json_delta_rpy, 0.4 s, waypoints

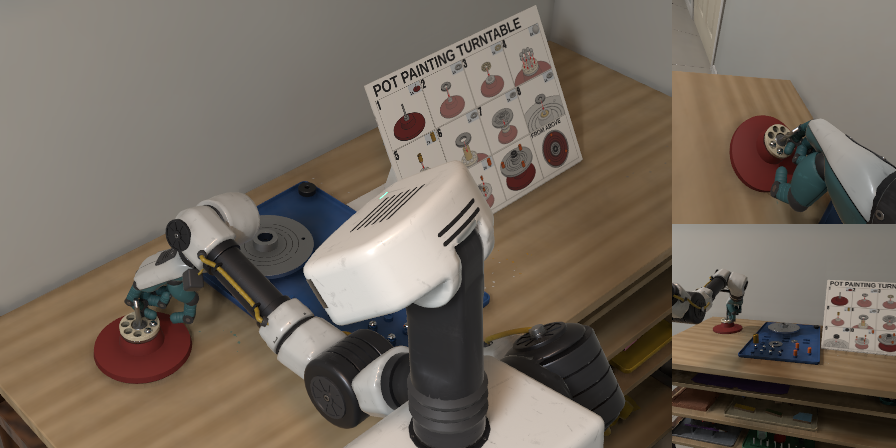R 702 -141 791, 0 0 -100, 82 57 0, 10, tips 18 29 106, 17 65 108, 7 43 74, -10 40 65, -21 39 59. Base. Camera -365 501 1930, 58 -54 -62, -68 -73 0

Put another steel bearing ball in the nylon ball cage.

{"arm": {"position": {"x": -20.3, "y": -18.0, "z": 68.6}, "rotation": {"roll": 0.1, "pitch": -0.2, "yaw": 0.3}, "thumb": {"thumb_x": 0.0, "thumb_y": -0.1, "thumb_z": 0.0}, "index": {"index_x": -0.1, "index_y": 0.3, "index_z": -0.1}, "middle": {"middle_x": 0.0, "middle_y": 0.4, "middle_z": -0.3}, "ring": {"ring_x": 0.0, "ring_y": 0.0, "ring_z": 0.9}, "little": {"little_x": 0.1, "little_y": 0.6, "little_z": 0.5}}, "base": {"forward": 0.2, "left": -0.3, "turn_left": 0.0}}
